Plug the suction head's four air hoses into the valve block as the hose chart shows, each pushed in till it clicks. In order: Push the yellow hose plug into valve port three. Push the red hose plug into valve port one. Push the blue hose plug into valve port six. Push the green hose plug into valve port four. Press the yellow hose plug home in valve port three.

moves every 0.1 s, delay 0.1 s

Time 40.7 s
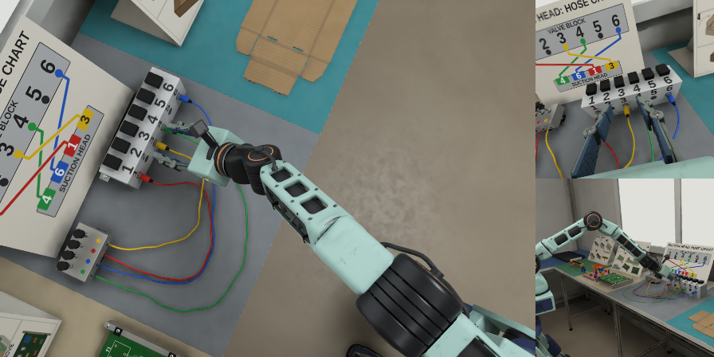C580 R448745315429561534543500590047e539644239

R495510502
hold
hold
hold
R498509501
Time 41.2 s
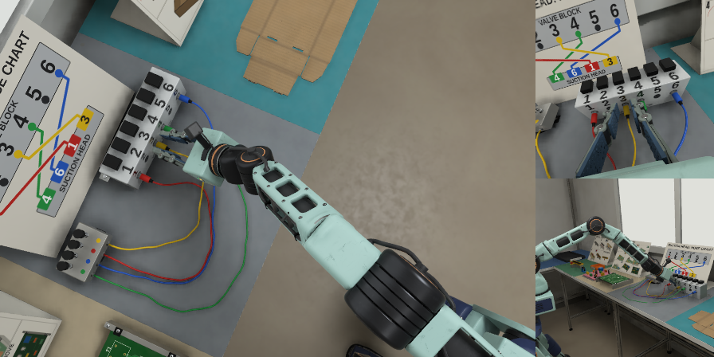C580 R446750316429561534543500590026e537649240

R496516502
R495517502
R496511502
R498505501
hold
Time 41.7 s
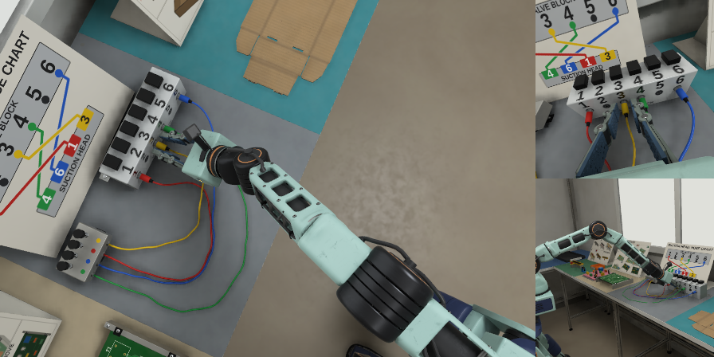C580 R444756316429561534543500590026e535655241

R500500500
R500500500500500500474
hold
hold
hold
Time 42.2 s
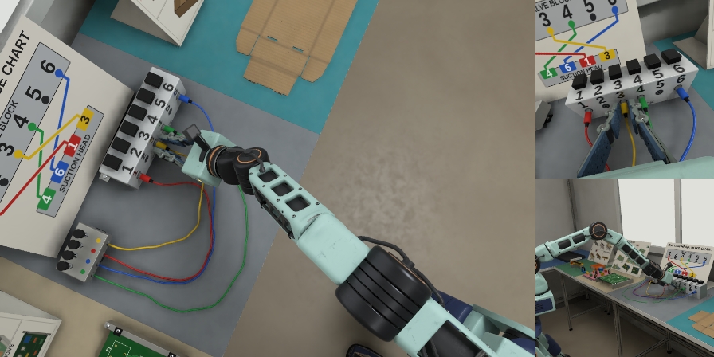C580 R444756316429561534543500590014e535655241

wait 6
R501500501
hold
hold
R500500501
R498499501
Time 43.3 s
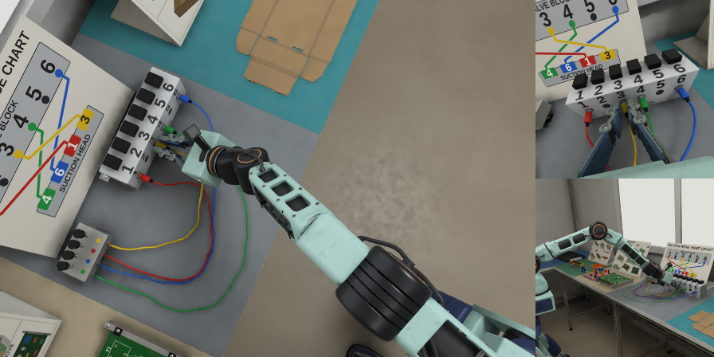C580 R444756316429561534542500591012e535655242

R494498501
R491498501
R490498502500500501500
R490498502
R494498502
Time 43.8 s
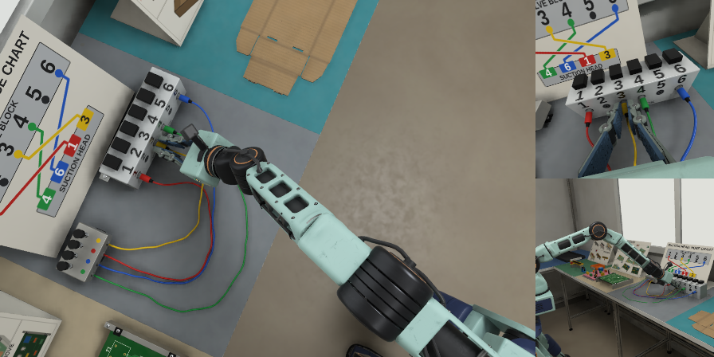C580 R443756316430563533543500590012e535656242

R497499502
R500500502
R502500501
R502500501
R502500501
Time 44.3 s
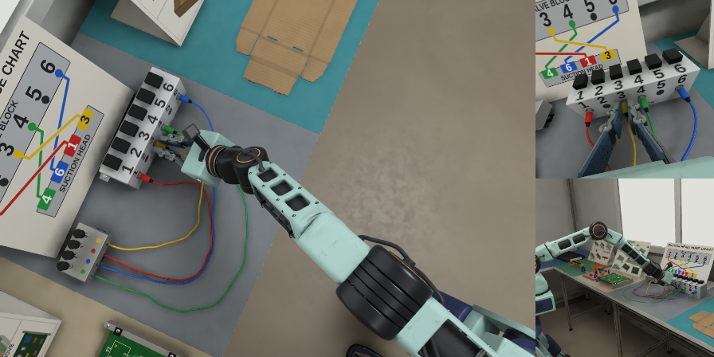C580 R444756316428562533542500591012e535655242

hold
hold
R503500501
R504500500
hold
hold
